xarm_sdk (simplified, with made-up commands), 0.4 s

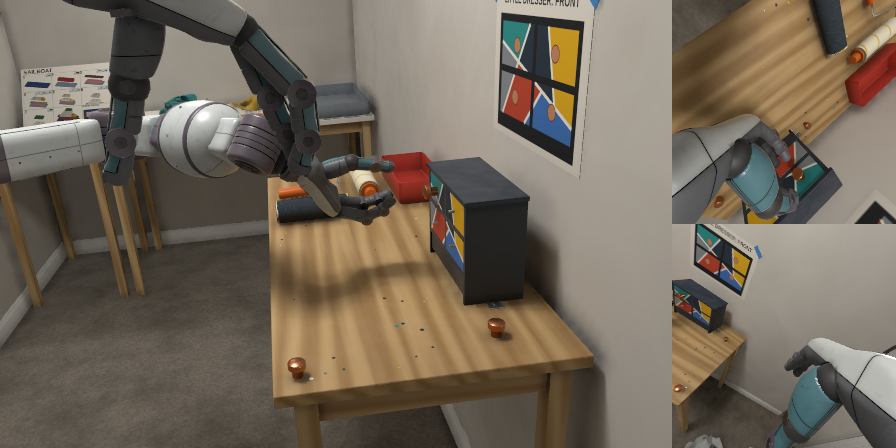R 686 -249 415, 0 0 -100, 100 0 0, 119, tips 21 -14 152, 30 130 154, 6 130 155. L 922 317 183, 100 2 0, 0 -22 98, 45, tips 22 -25 153, 34 -91 155, 9 -90 154. Base. Camera 749 -716 536, 7 92 -38, 99 -10 -7
right.set_servo_cartesian([686.5, -249.2, 414.6, -180.0, -0.1, 90.0])
right.set_gripper_position(850)
right.move_thumb(21.3, -13.6, 151.9)
right.move_index(29.9, 129.6, 153.6)
right.move_middle(5.8, 130.2, 154.5)
left.set_servo_cartesian([921.5, 316.5, 182.6, 90.0, -12.7, 90.9])
left.set_gripper_position(325)
left.move_thumb(21.9, -24.8, 153.1)
left.move_index(34.0, -90.8, 154.7)
left.move_middle(8.7, -90.4, 153.9)
base.move(0.0, 0.0, 0.0)

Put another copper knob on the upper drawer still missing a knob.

right.set_servo_cartesian([687.2, -249.3, 414.0, -179.9, 0.0, 90.0])
right.move_thumb(21.2, -13.5, 151.9)
left.set_servo_cartesian([915.6, 300.9, 204.6, 91.3, 16.2, 90.8])
left.set_gripper_position(324)
left.move_thumb(21.7, -24.9, 153.1)
left.move_index(34.0, -90.8, 154.6)
left.move_middle(8.7, -90.5, 153.9)
base.move(0.1, 0.0, 0.0)
